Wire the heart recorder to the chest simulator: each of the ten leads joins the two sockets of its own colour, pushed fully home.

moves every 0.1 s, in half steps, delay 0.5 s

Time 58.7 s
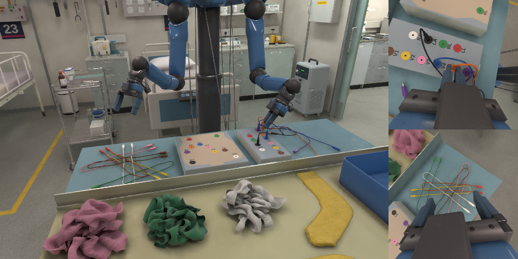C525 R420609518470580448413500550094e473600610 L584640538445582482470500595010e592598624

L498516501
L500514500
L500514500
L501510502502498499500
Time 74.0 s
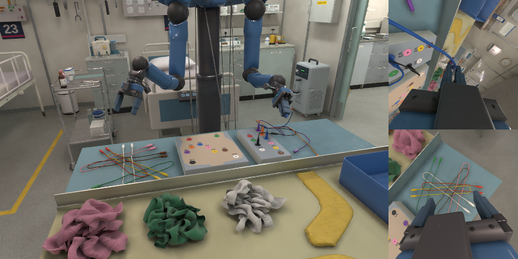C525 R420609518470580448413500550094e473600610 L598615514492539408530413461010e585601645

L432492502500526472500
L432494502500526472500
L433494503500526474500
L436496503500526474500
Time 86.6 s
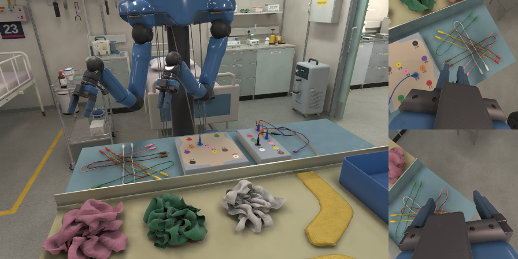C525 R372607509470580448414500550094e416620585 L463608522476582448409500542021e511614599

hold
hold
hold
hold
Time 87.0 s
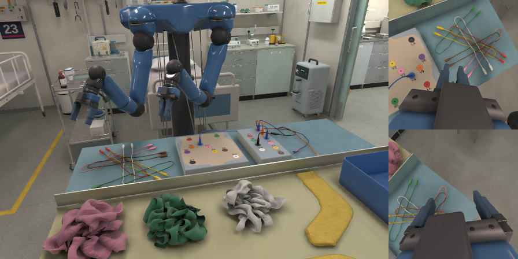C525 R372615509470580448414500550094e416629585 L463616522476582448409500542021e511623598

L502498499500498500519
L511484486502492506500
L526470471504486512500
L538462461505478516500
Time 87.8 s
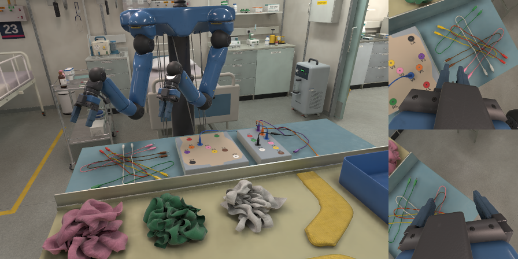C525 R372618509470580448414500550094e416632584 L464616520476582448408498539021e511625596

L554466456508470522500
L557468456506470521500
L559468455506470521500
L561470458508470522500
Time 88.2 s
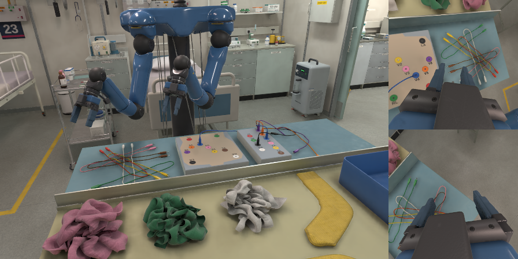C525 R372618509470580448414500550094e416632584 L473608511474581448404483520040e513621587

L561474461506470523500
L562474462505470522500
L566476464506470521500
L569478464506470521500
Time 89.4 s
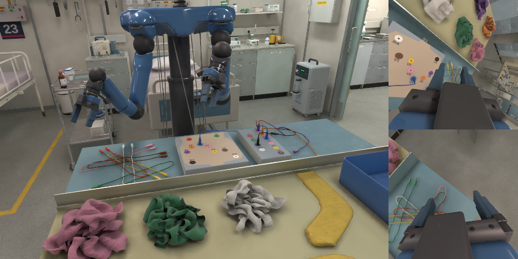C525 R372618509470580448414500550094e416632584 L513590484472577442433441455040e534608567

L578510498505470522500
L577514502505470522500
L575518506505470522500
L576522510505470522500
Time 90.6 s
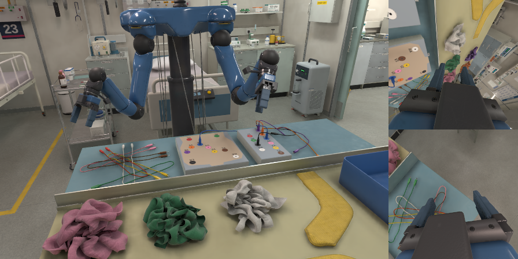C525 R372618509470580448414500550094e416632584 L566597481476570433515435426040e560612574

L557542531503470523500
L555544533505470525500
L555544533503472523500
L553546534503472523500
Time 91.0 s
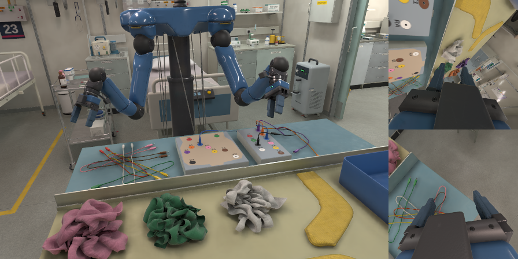C525 R372618509470580448414500550094e416632584 L581605487479568430543442431040e565616582

L550548536503470523500
L550550536503470523500
L550550536503472523500
L548552536502472524500
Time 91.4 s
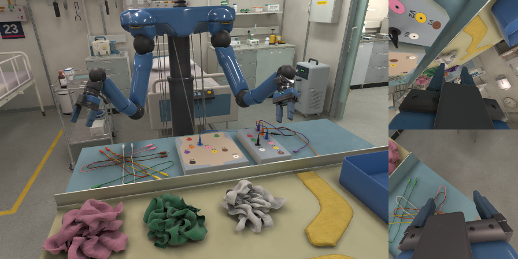C525 R372618509470580448414500550094e416632584 L593614494482567428567455442040e568621590

L545552536502470524500
L543556534502470524500
L544556531502472522500
L536548522502476519500
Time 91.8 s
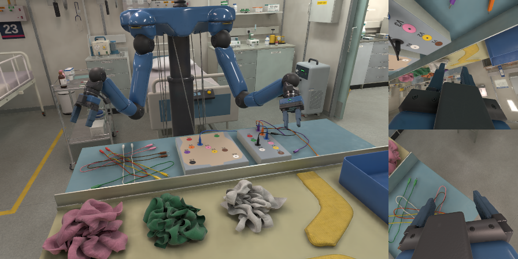C525 R372618509470580448414500550094e416632584 L605625501487566426586470458040e568625599

L526536510500480516500
L514520504499488508500
hold
hold
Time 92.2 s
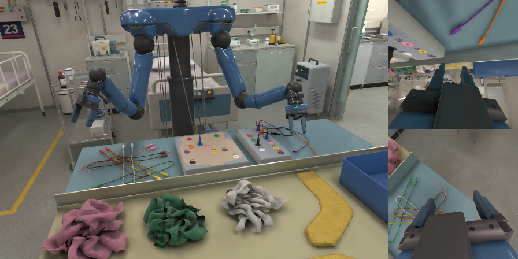C525 R372618509470580448414500550094e416632584 L615637509491565424597488479040e567628606

hold
hold
L514500489
L528500477
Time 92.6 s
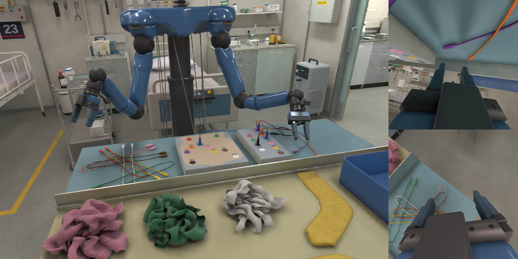C525 R372618509470580448414500550094e416632584 L622645512495564423600500493040e567629609

L535502474501500502500
L535506474
L534508475
L532508476
L534510478
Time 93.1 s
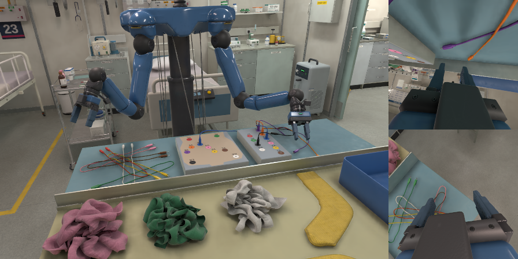C525 R372618509470580448414500550094e416632584 L623645512495564423600500493040e568629608

L529512479
L518508488
hold
hold
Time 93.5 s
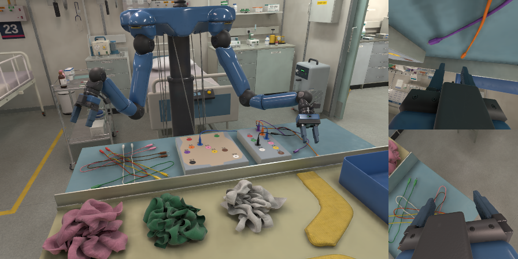C525 R372618509470580448414500550094e416632584 L630647506494564424600501493040e575624602

hold
hold
hold
L498508488500500500487
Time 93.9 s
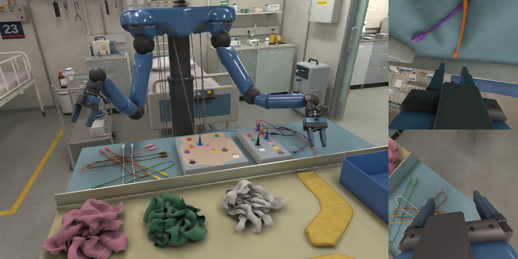C525 R372618509470580448414500550094e416632584 L636649501494564424600500493040e580619598

L498516476
L498520476
L498524481
L498528488
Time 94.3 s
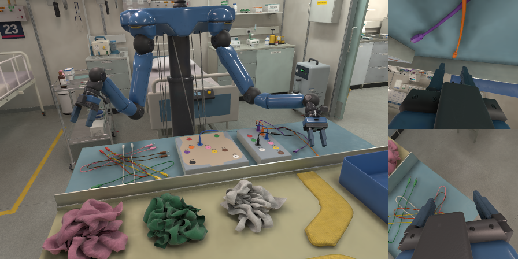C525 R372618509470580448414500550094e416632584 L636649501494564424600500493040e580620598

L501528494
L502522499
L500514500
L501508502
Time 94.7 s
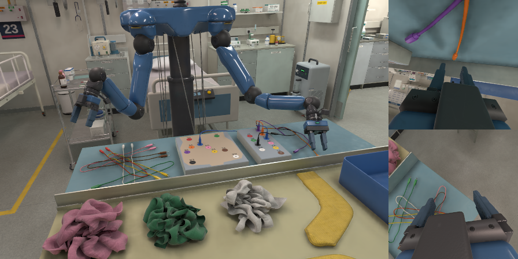C525 R372618509470580448414500550094e416632584 L636651498494564424600500493038e580618596

hold
hold
L498500501500500500473
hold
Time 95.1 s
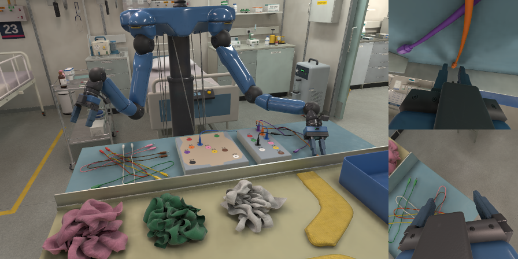C525 R372618509470580448414500550094e416632584 L636658496494564424600500493027e581617595

hold
hold
hold
hold
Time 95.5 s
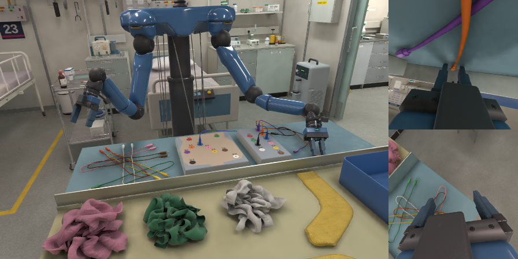C525 R372618509470580448414500550094e416632584 L636659496495564424600500493027e581617595

hold
hold
L499484498500502497500
L493466498502506496500
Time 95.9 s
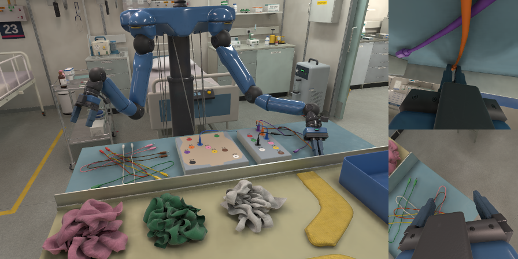C525 R372618509470580448414500550094e416632584 L636659496495564424600500493010e581617595

L485450497505510491500
L475440495507514484500
L460434492506520479500
L447434489508524478500
L439440488509524477500
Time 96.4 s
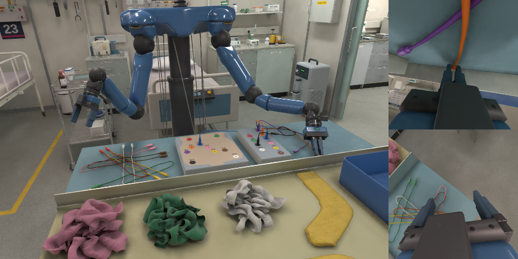C525 R372618509470580448414500550094e416632584 L636657496494565424600499492010e581617595

L434446489511524476500
L430450490511524476500
L426454491509524477500
L422458494509524477500
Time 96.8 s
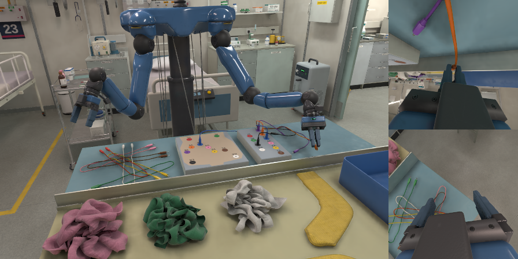C525 R372618509470580448414500550094e416632584 L629643494494569428597487479010e578618594

L422462496509524477500
L421466498509524477500
L419470499511524476500
L418472500511524476500
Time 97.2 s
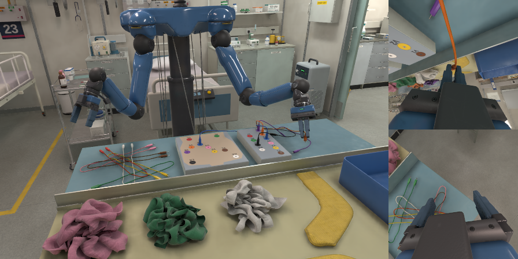C525 R372618509470580448414500550094e416632584 L614631492495576435587471460010e573618589

L416474501509524477500
L414476503509524477500
L414480506511524476500
L415482507511524476500
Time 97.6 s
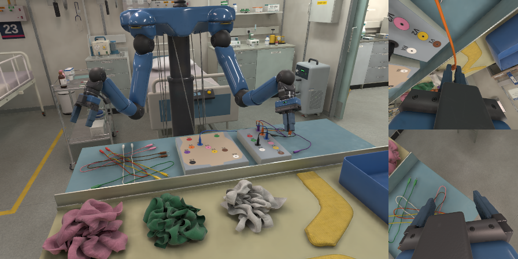C525 R372618509470580448414500550094e416632584 L596623491499581441572460443010e566619586

L414484508508524475500
L415486510507524477500
L416488511505524475500
L415490513503524475500
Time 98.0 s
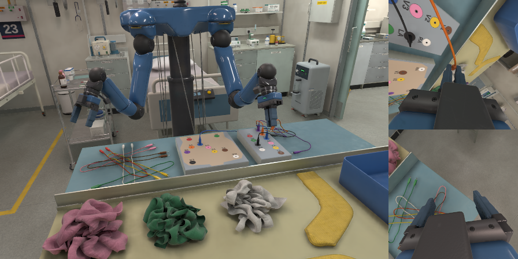C525 R372618509470580448414500550094e416632584 L577618492504585448552453428010e557619582

L415492513501524473500
L413494514498524473500
L415496516500524474500
L416498517501524473500
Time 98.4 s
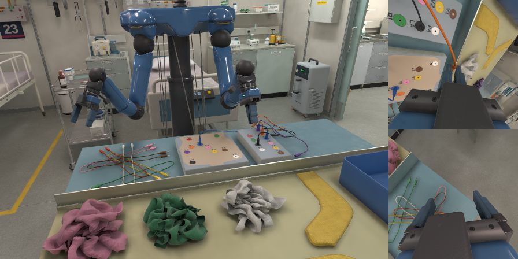C525 R372618509470580448414500550094e416632584 L558615494512587451528450418010e546619579

L417504519504524473500
L417508521505524475500
L418510523507524474500
L417514524508524472500
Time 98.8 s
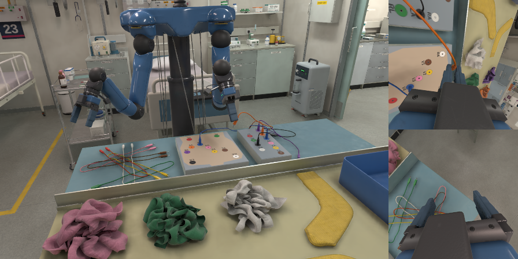C525 R372618509470580448414500550094e416632584 L539613497520583449501447415010e534621582

L419520525511522476500
L423530526514520476500
L432538527515520475500
L442548524518518475500
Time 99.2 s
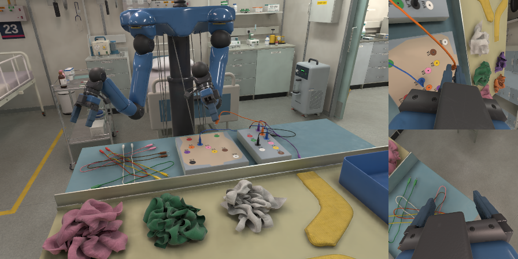C525 R372618509470580448414500550094e416632584 L520614501527580447475452416010e523623586

L454558522521516475500
L471564516521516475500
L486564509519516476500
L495554504513514481500
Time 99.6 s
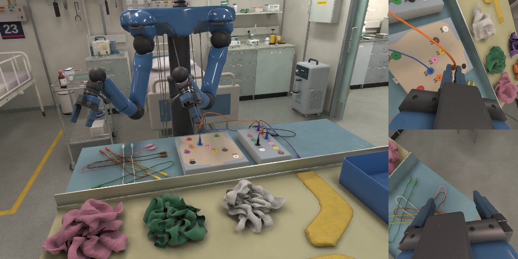C525 R372618509470580448414500550094e416632584 L502620507535579449453468418010e514623590

L500540503507512486500
L501520502
hold
hold
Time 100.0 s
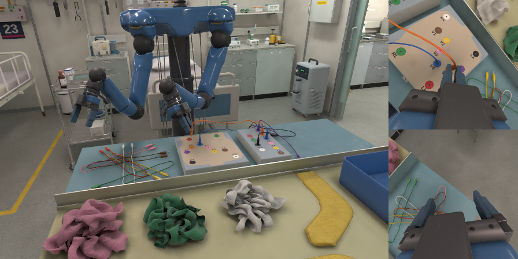C525 R372618509470580448414500550094e416632584 L494633511544578456438491422010e509623594

hold
hold
L500508500
L500516500
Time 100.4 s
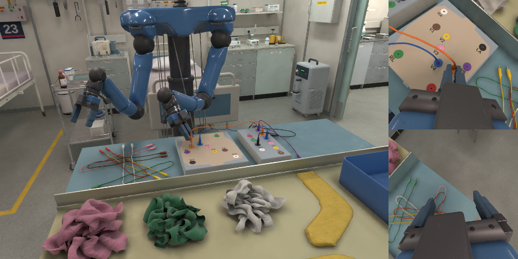C525 R372618509470580448414500550094e416632584 L493640511548576457433500426010e510625596

L500516500500502500500
L500514500
L500514500
L500512500
L500508500
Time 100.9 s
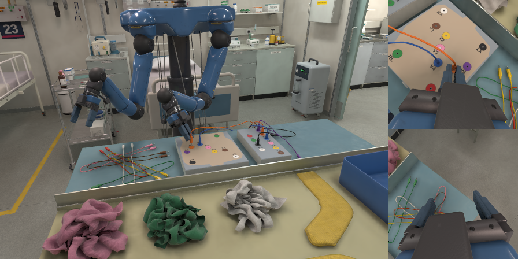C525 R372618509470580448414500550094e416632584 L493642511548576457433500426010e510625596

hold
hold
hold
L501510502
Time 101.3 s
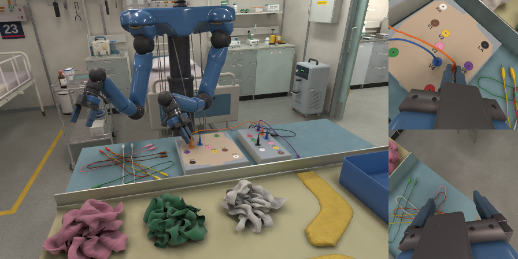C525 R372618509470580448414500550094e416632584 L493645511548576456432500426010e511626597

L501518502503500500500
L501520502504500502500
L503524503505500503500
L503526503
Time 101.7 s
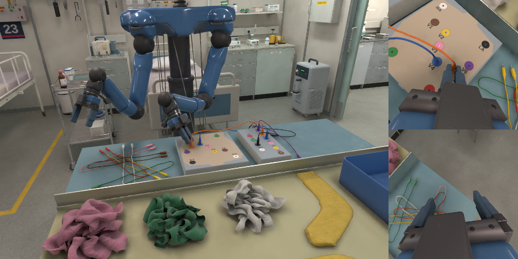C525 R372618509470580448414500550094e416632584 L493645511548576456432500426010e511626597

L501522504507500502500
hold
hold
L503514503
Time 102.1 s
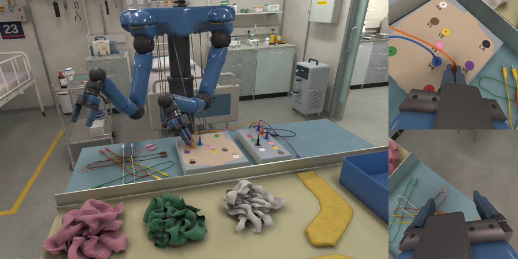C525 R372617510470580448414500550094e416632584 L493647511547576456432500426010e511626598

L501508502504500502500
L501502502503500500500
L500498500500500500500
L500496500
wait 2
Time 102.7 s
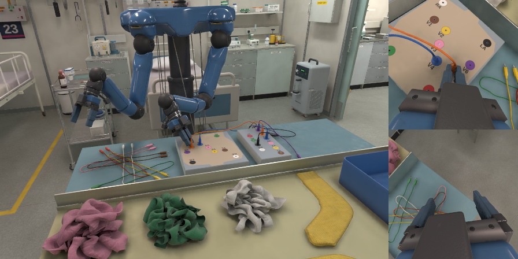C525 R372618509470580448414500550094e416632584 L493647511547577456432500427010e511626598

hold
L500498500499500498510
L500500500
hold
L498500501
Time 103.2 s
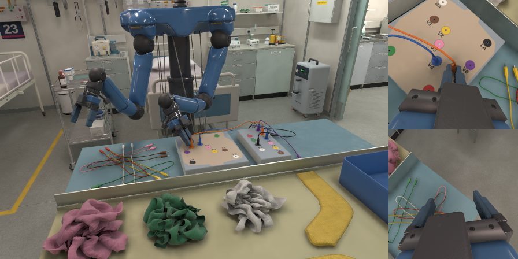C525 R372618509470580448414500550094e416632584 L493647511547577457432500427010e511626598

L490498510
L483492517
L484472515500496503500
L492454509498492507500
L512442493497488513500
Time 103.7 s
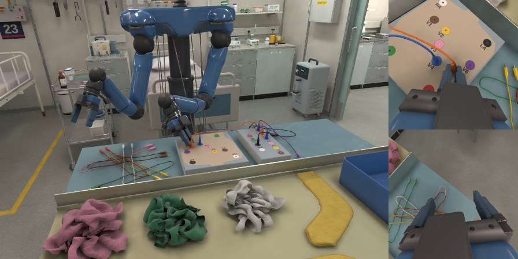C525 R372618509470580448414500550094e416632584 L493647511547577456432500427019e511626598

L535440474495484517520
L554446459492480522500
L565456453489476524500
L569462452490476526500
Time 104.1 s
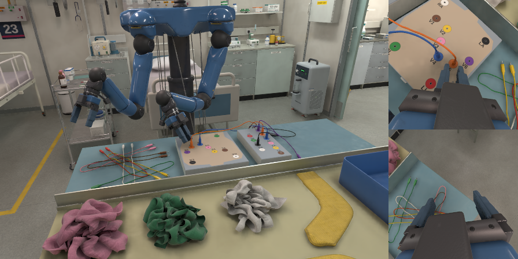C525 R372618509470580448414500550094e416632584 L491645513547577457433500426020e510626598

L571468455490474526500
L574472458492474525500
L575476459492474525500
L578480460493472526500
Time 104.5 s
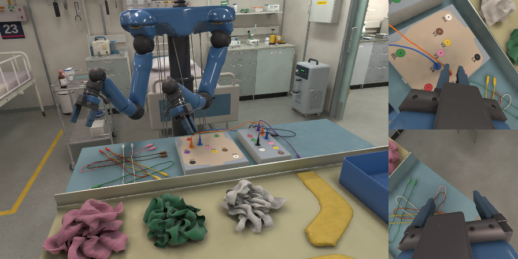C525 R372618509470580448414500550094e416632584 L499631507541581459445486417027e511623592

L581482463495472525500
L583484466493472523500
L583488469492472525500
L582488471492474525500
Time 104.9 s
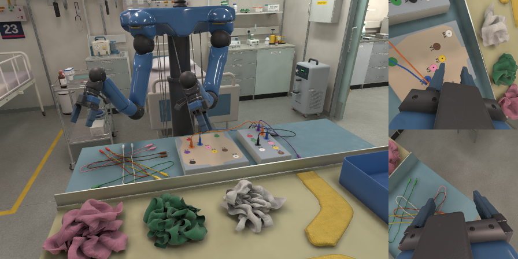C525 R372618509470580448414500550094e416632584 L515624497532586461467471410040e518619583

L586490476491474523500
L589494479489474524500
L589494482489474524500
L588498488491472523500
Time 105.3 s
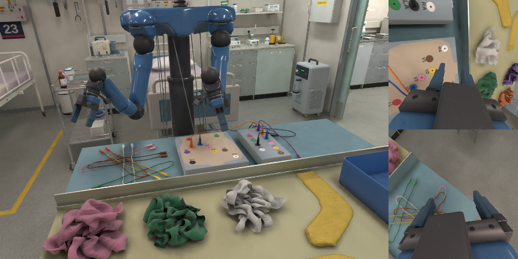C525 R372618509470580448414500550094e416632584 L533621489523590462494463407040e528616575

L589502492491472523500
L591502498488474523500
L592504502488474523500
L589510508488472523500
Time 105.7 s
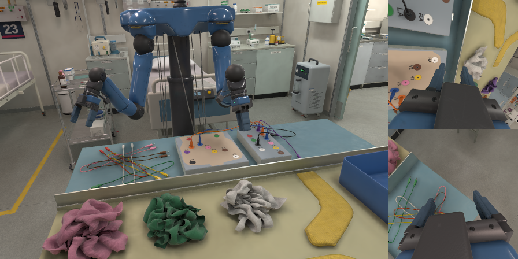C525 R372618509470580448414500550094e416632584 L550619484515590460517458411040e540613572

L588512513488472523500
L588514519489474524500
L586516523489474524500
L582518528489472522500
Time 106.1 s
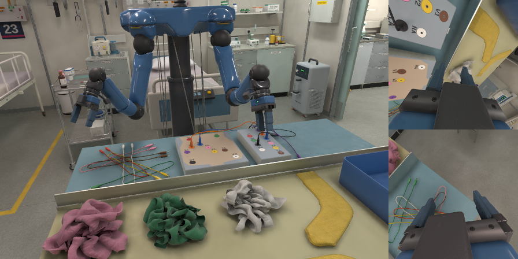C525 R372618509470580448414500550094e416632584 L573619482506589454546457422040e552612572

L582520534488472520500
L580524538486474521500
L577526540488474523500
L572530544488472523500
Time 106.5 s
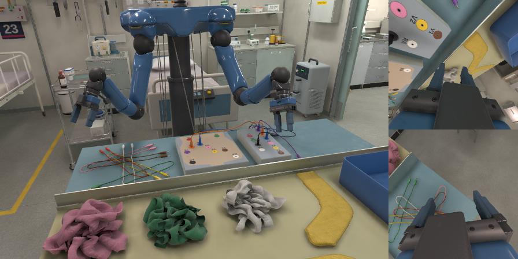C525 R372618509470580448414500550094e416632584 L590622485501586448566461436040e563613577

L569532550488472523500
L564536553486474521500
L560538554486474521500
L551540554486472521500
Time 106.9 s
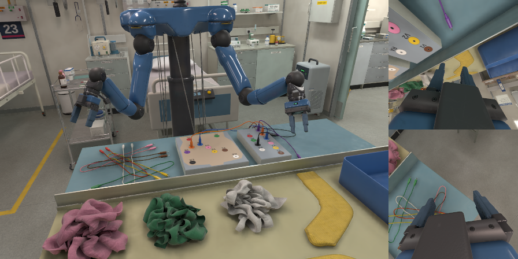C525 R372618509470580448414500550094e416632584 L611627493498580439585470457040e571617585

L542540548486474521500
L523540535488478520500
L508534519491482515500
L501520507495488507500
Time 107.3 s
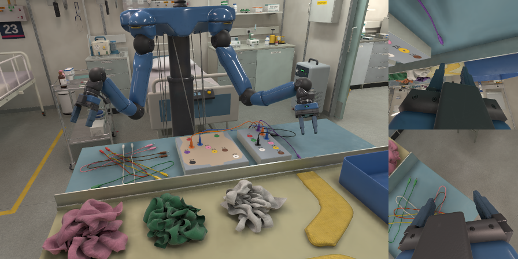C525 R372618509470580448414500550094e416632584 L626635504497573431596483479040e575621596

L500506503498496501500
hold
hold
L484500490
